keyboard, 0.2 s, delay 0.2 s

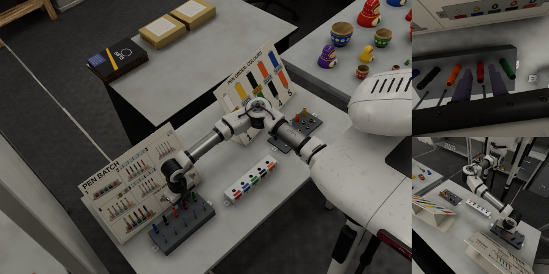R -250 1278 738, 0 100 1, 69 0 73, 30. Base. Camera 1362, -10 77 63, 99 13 0

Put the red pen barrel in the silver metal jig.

> f1
